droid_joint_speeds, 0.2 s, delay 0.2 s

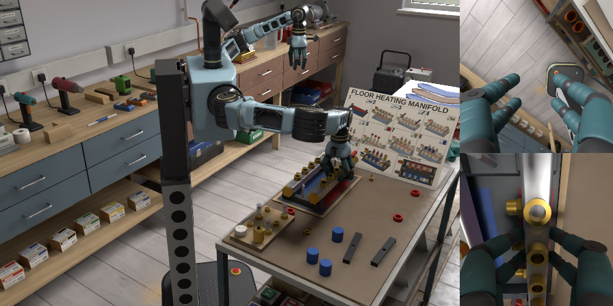R joints 98 49 -112 107 -91 74 -78, 458 -202 72, 1 -2 -100, 71 -71 2, 23, tips 19 -19 130, 19 21 131, -19 20 131, -19 -19 130. L joints 101 64 -74 92 -84 116 -60, 464 360 310, 0 0 -100, 0 -100 0, 40, tips 19 28 131, 19 -28 131, -19 -28 131, -19 28 131. Torso joints 733. Base. Camera -103 -1535 889, 12 88 -46, 99 -15 -2

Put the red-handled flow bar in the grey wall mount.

[-0.01, 0.00, 0.00, 0.01, -0.01, 0.00, 0.01, 0.87, 0.000, -0.100, 0.035, 0.000, 0.165, 0.080, 0.000, 0.160, 0.080, 0.000, -0.150, 0.075, 0.00, -0.01, 0.00, -0.01, 0.00, 0.00, 0.00, 0.64, 0.000, 0.000, 0.000, 0.000, 0.000, 0.000, 0.000, 0.000, 0.000, 0.000, 0.000, 0.000, 0.000, 0.000, 0.000, 0.00]
